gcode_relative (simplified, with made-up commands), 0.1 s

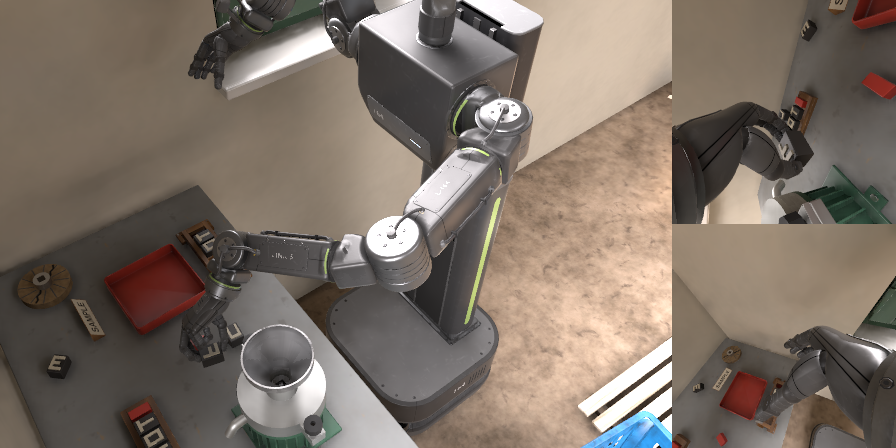R 430 -208 458, 62 23 -75, 3 -96 -26, 81, tips 13 -10 103, 18 89 104, 3 90 105, -11 90 102, -24 88 86. L 652 109 135, 11 47 -87, -97 24 0, 35, tips 13 -14 104, 20 -62 105, 6 -62 105, -9 -35 47, -18 -35 43. Base. Camera 834 752 1170, -40 -54 -74, -80 59 0

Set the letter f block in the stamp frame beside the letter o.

T1 G91 G1 X-0.8 Y-1.0 Z0.1
T2 G91 G1 X-0.6 Y-0.7 Z0.5 A0.0 B0.0 C0.0 S20.4
M100 (base) 2.3 1.9 -0.3
